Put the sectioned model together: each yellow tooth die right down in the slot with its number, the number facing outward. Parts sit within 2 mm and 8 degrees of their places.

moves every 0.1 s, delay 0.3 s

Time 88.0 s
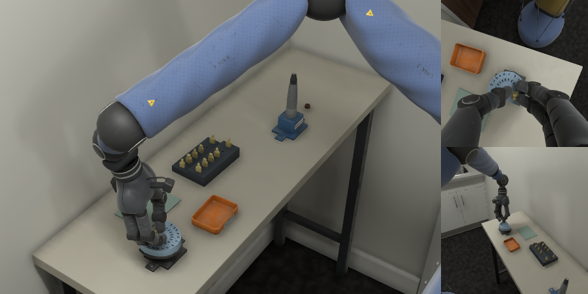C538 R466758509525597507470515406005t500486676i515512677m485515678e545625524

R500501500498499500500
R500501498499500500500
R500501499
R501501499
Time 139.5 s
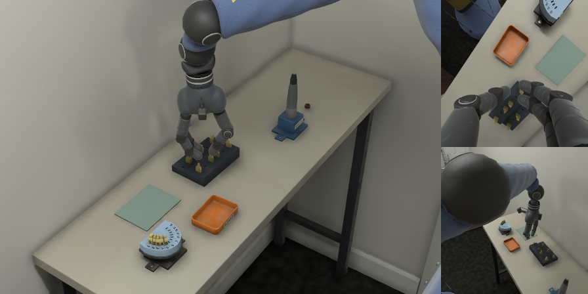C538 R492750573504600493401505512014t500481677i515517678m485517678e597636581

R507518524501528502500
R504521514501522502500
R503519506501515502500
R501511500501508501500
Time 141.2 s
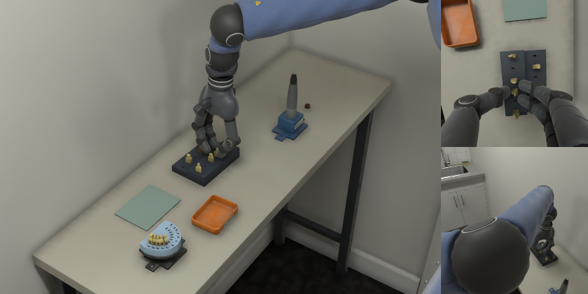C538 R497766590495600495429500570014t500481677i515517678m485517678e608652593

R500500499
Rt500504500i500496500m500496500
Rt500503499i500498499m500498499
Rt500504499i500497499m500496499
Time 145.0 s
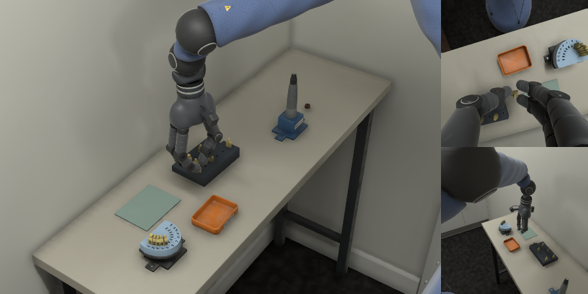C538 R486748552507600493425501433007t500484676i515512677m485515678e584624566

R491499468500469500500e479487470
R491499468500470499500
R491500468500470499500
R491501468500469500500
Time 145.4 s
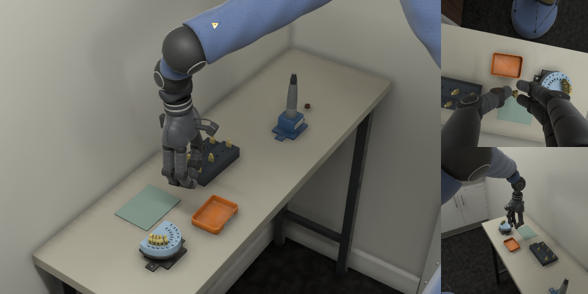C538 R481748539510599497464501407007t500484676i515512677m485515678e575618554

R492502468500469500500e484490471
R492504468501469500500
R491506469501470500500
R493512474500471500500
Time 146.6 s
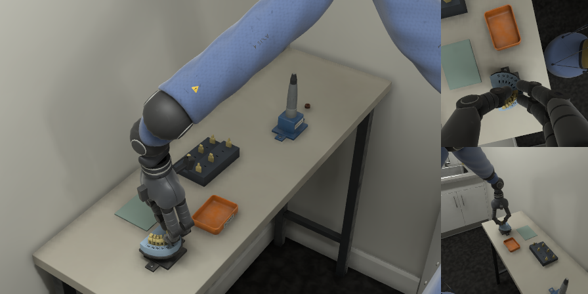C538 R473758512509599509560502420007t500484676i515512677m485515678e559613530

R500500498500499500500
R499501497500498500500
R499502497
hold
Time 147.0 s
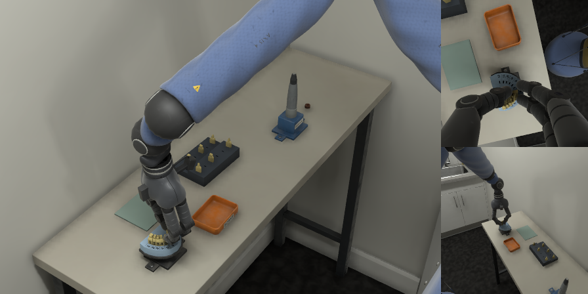C538 R473758512508599509560502420007t500484676i515512677m485515678e559613530

R500501499
hold
R500501499
R500501499
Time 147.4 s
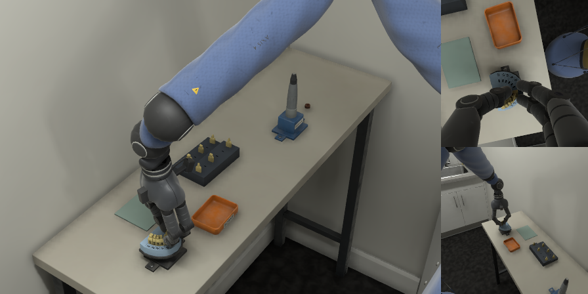C538 R473759512508599509561502421007t500484676i515512677m485515678e558614530

hold
hold
hold
R501501499m500497499
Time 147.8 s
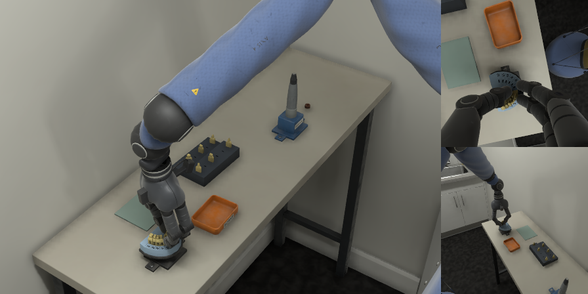C538 R473760512508599509561502421007t500484676i515512677m485515678e558614530

Rt500501500m500499500
Rt500499500i500501500m500501500
R500500499t500497500i500503500m500502500
Rt500497500m500503500
Rm500502500
Ri500502500m500502500
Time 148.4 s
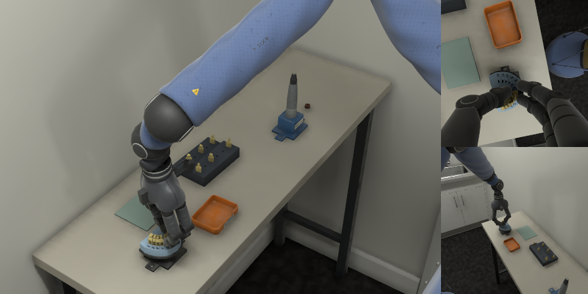C538 R473760512508599509561502421009t500483676i515513677m485516679e558614530

R500498499i500502501
R500497499i500502501
R500494499i500502501
R501491498500500501500
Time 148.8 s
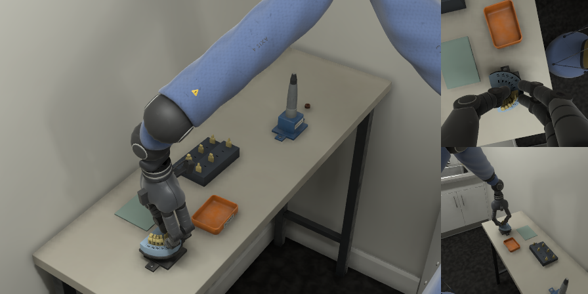C538 R473760512508599509561502421014t500481676i515516677m485519679e558614530

R502488497502501505500
R502488497504503510500
R503490495506503513500
R504493494506503513500
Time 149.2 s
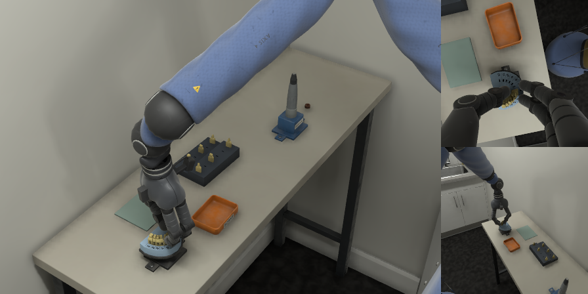C538 R473757512505599510561505421015t500481676i515518678m485519679e561612531

R503497495503502508500
Re502499499
hold
hold
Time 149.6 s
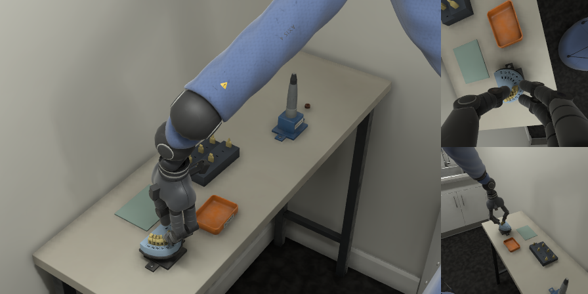C538 R474754510489598517555520419015t500481676i515518678m485519679e567608532

hold
hold
R503498494
R506497489
R506497489
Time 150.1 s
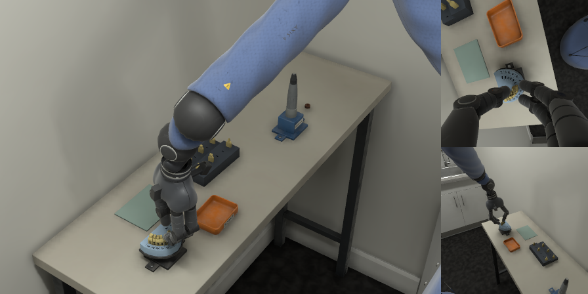C538 R474755510489598517555520419015t500481676i515518678m485519679e567607532

R504499492
R502501495
R501502498
R500502499
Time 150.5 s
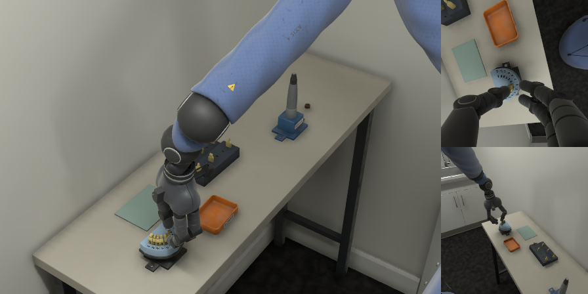C538 R475754507489598517555520419015t500481676i515518678m485519679e567606531

R500502499
R500503498
R500504498
R500505498
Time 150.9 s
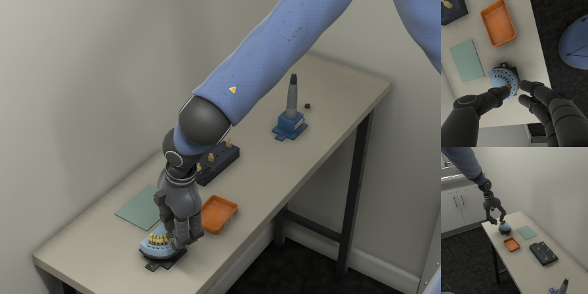C538 R476755506489598517555520419015t500481676i515518678m485519679e567607531

R500507499t500499501
R500509499t500498501
R500509499500500500500
R500508499
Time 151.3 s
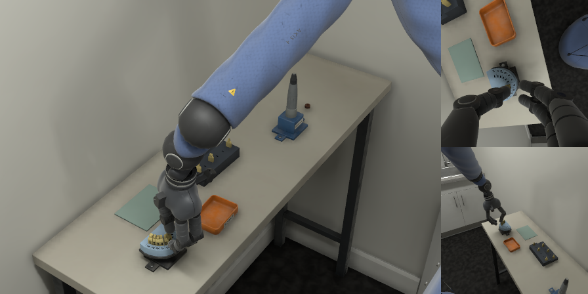C538 R476756506489598517555521419014t500482676i515518678m485519679e566608531

Rt500498502
hold
hold
R501505499
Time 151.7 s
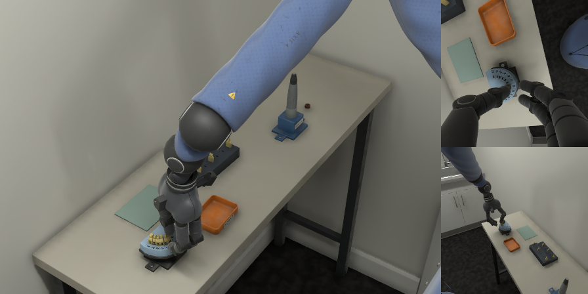C538 R476758506488598518555522419015t500480676i515518678m485519679e565609532

R501503500
R501491501499502499500
R502479505499506499500t500500501i500499500m500498500e508491498
R503477517500516498500t500502500
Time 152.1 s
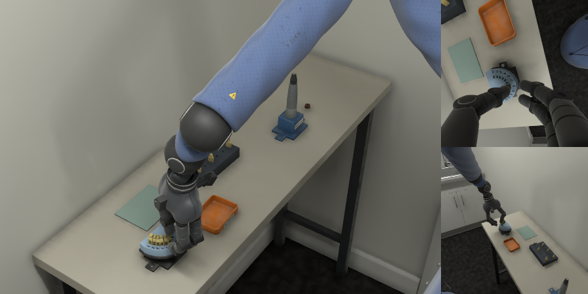C538 R476758506488598518555522419015t500481677i515518678m485519679e565608532

R505484529500526498500t500502499
R505494536499531498500t500502499
R505497539499532498500e500512517
R505498539500531498500e500511515
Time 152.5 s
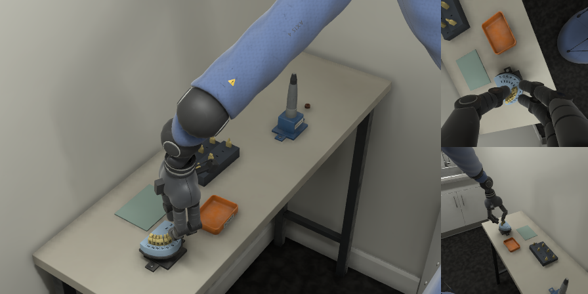C538 R477750514494598519535520409014t500481677i515517678m485517679e569606533

R506497537500531499500e500513517
R506498537500531499500e500515519
R506499538499531498500e500517520
R505500539499531499500e501518521
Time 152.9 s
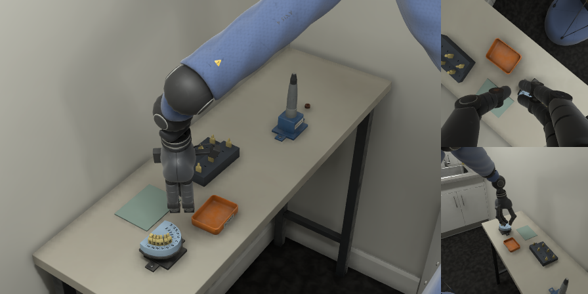C538 R480750531505598518489518402012t500482677i515517678m485517678e570611541

R505499538499531499500e503518521
R506498538499531499500e504518522
R506498538499531499500e505519523
R506499538499531500500e506519523
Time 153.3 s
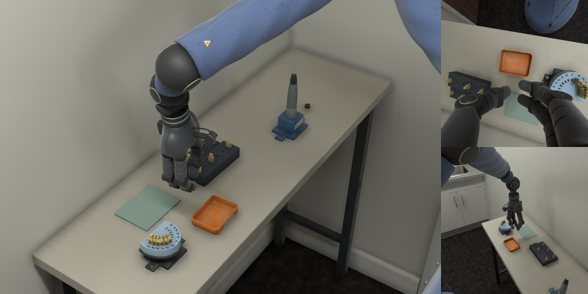C538 R483750549514598510446516418012t500482677i515517678m485517678e573618551

R506499539499531500500
R506499539499531500500
R506499538499531500500
R507499538499531500500
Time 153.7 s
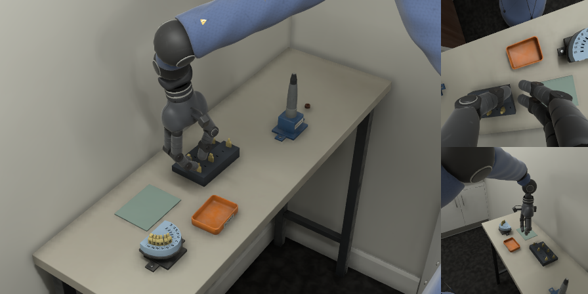C538 R486749564517599502417515447012t500482677i515517678m485517678e576623558

R507498538499531501500e513519522
R507500538499531501500e514519522
R507501538499531501500e514521522
R507504537500531501500e515524523
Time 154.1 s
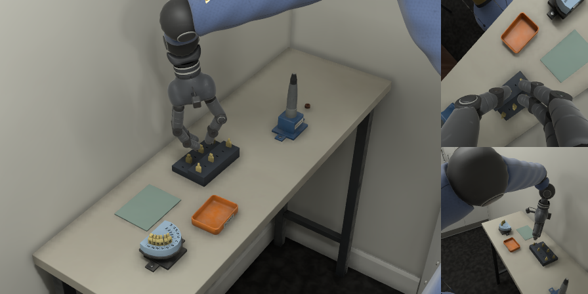C538 R489750583515598490401514497012t500482677i515517678m485517678e583633572

R507507537500531502500e517524523
R506513533500530502500
R505518528500528502500
R504521516500522501500
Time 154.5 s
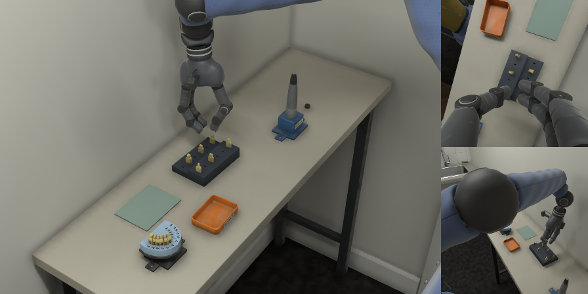C538 R493752600507598484410513542012t500482677i515517678m485517678e592642582

R502519507500516501500
R500511500
hold
R499498498501500500500
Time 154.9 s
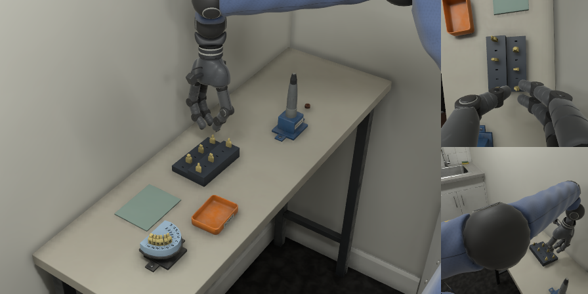C538 R494761608499598482430512570012t500482677i515517678m485517678e599652590

R500498498
R500499498500500500500
R500500499
R500505498
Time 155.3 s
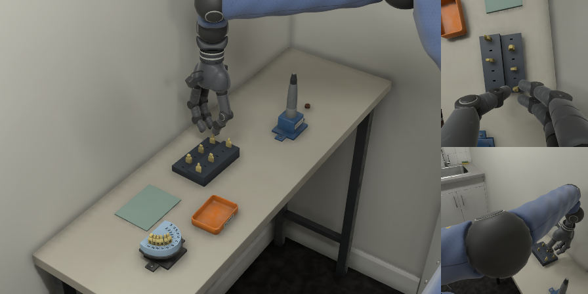C538 R494762608499599483431511572012t500482677i515517678m485517678e599653590

R501510497501500501500
R501511498
R500509499
R499507498e495506500
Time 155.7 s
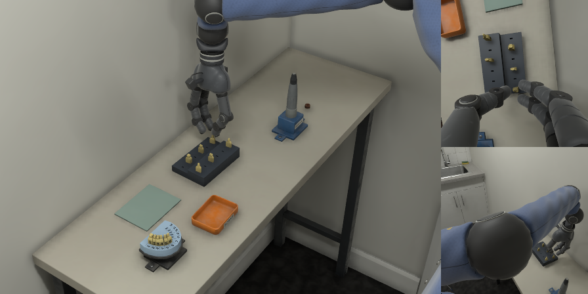C538 R494765608498599483431511572012t500482677i515517678m485517678e600655591

R500507498e496505500
R500505499
R501503499
R501501499
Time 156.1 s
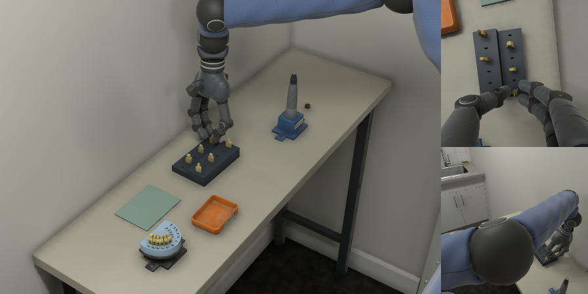C538 R494769608498599484431511572012t500482677i515517678m485517678e600657592

R500500499
hold
R500499498t500501500i500499500m500498500
Rt500504499i500497499m500496499
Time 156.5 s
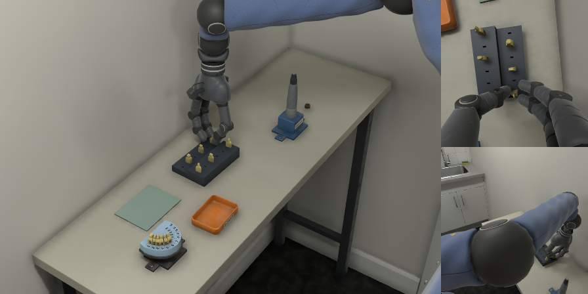C538 R494770608498599484431511572012t500482677i515517678m485517678e600657592

hold
Ri500497499m500497499
Rt500503499m500496499
hold
hold
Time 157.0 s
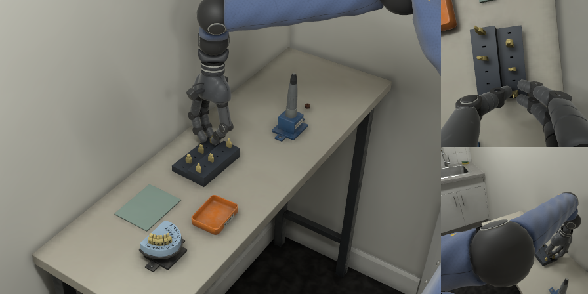C538 R494770608498599484431510572008t500484676i515514677m485515678e600658592

Ri500499500
R500498499
R500497499
R500495498t500503499
R500494498
hold
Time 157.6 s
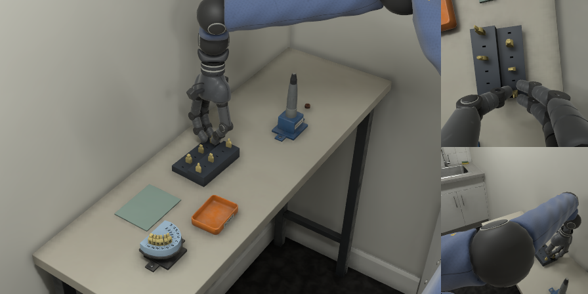C538 R494770608498599484431510572007t500485676i515513677m485515678e600658592

R500497499
hold
hold
hold
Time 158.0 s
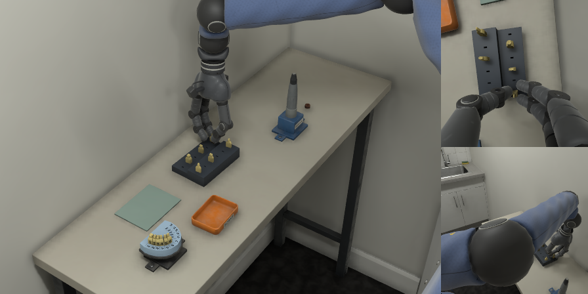C538 R494769608498599484431510572006t500485676i515513677m485515678e600657592

R500496498
R500493498
R500486498
R500479498500499500500
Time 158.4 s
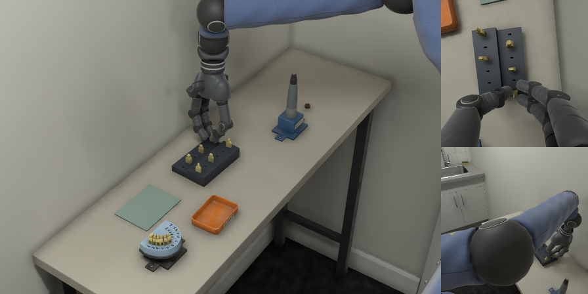C538 R494768608498599484431510572006t500485676i515513677m485515678e600657592

R500472496500490500500
R498468492500480500500e484476483
R496471484500473500500e479473479
R495476477501470500500e479476479
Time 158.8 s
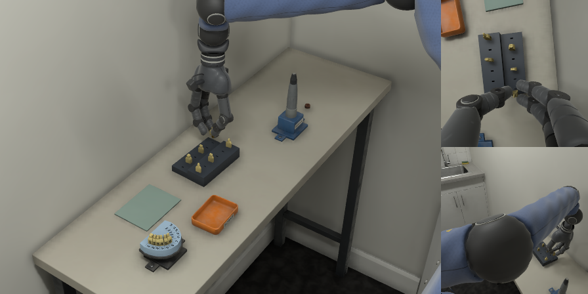C538 R494761608499599483427510567006t500485676i515513677m485515678e600652590

R495483472501469500500e479480479
R494488469500469500500e479482479
R494491468500469500500e480483479
R494494467500469500500e480484479
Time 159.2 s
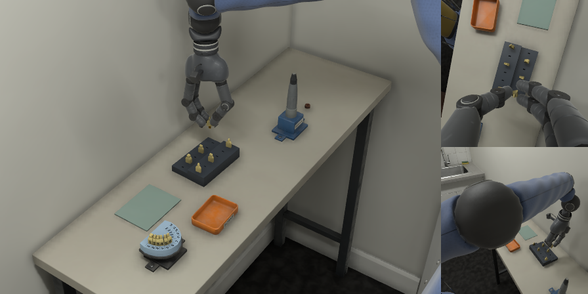C538 R492750599505599485405510530006t500485676i515513677m485515678e593640581

R493496466500469500500
R493497466500469500500
R493498466500469500500
R493499466500469501500
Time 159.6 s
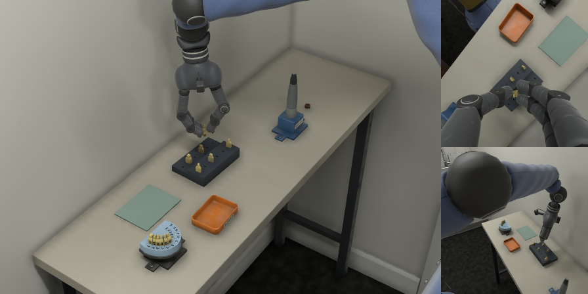C538 R489748586511599488402509483006t500485676i515513677m485515678e586632572

R494499466499469501500e485486478
R494499466499469500500
R494498467500470500500
R494498466500469500500e488498489
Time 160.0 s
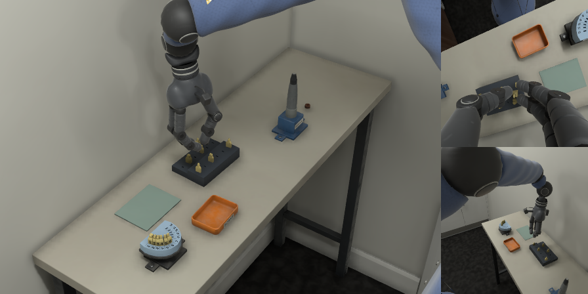C538 R486748572515599494421508440006t500485676i515513677m485515678e580625563

R494498466499469500500
R494499467499470500500
R494499466499469500500
R494499466499469500500
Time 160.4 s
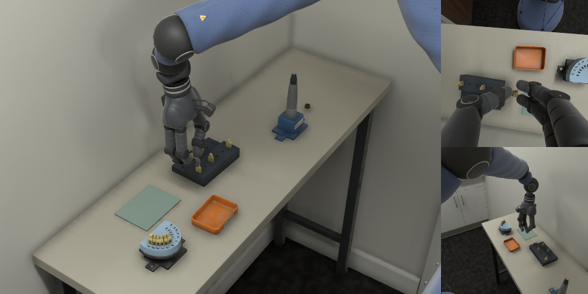C538 R483748558516599501457508410006t500485676i515513677m485515678e575621556

R494499467500470500500
R494499466500469501500e491487476
R494499466499469500500e492487476
R495499466499469500500e492489478
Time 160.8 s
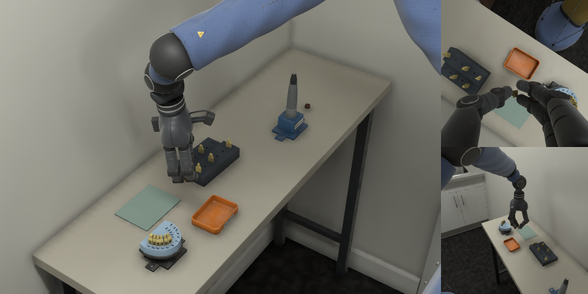C538 R480748544514599507502507400006t500485676i515513677m485515678e571615546

R494501467500469500500e493491479
R494501468500470500500e493492479
R495503467499470500500m500495498e493493480
R494505468499469500500
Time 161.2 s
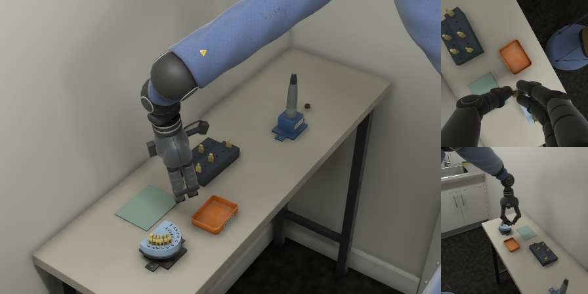C538 R477748530509599513548507413006t500485676i515513677m485515678e568609535

R495511472499471500500
R496515479500475500500
R499516488500485500500
R500514495e492512509
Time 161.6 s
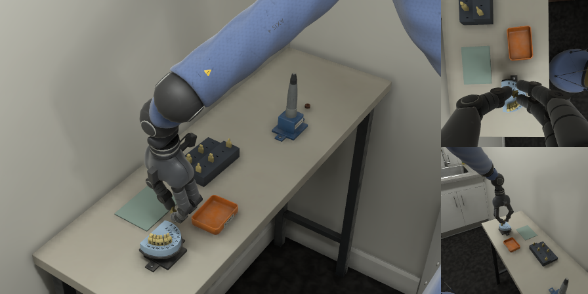C538 R475751517504599515582505443006t500485676i515513677m485514678e565606527

R500508499e495512512
hold
hold
hold
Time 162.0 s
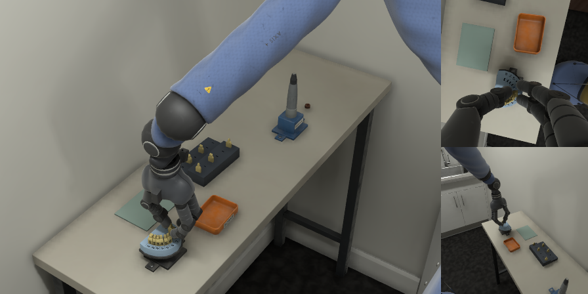C538 R474758514502599515589505454006t500485676i515513677m485514678e562609528

R501499499
hold
hold
hold
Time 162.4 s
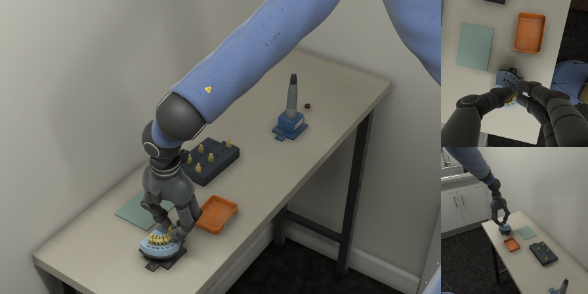C538 R474757514502599515589505454006t500485676i515513677m485514678e562609528

R500499499
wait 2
R500501498502498502500
R500502496504497505500
R500501496504498504500
R500500498
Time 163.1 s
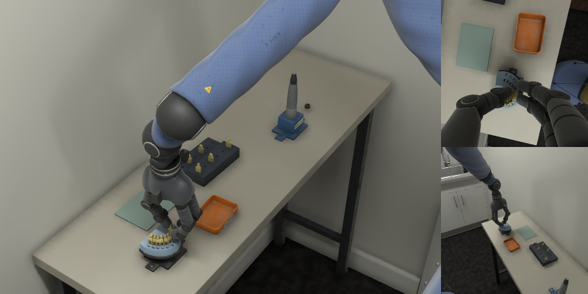C538 R474758514502599515589506454006t500485676i515513677m485514678e562609528

R500501499
R500501500
R501501499
R501501499
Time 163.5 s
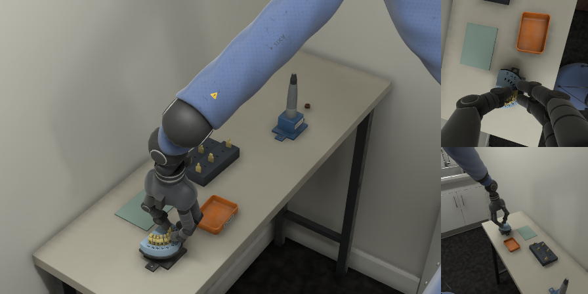C538 R474759513497598519590511457006t500485676i515513677m485514678e562609527

hold
hold
hold
R500500499t500502499m500497499
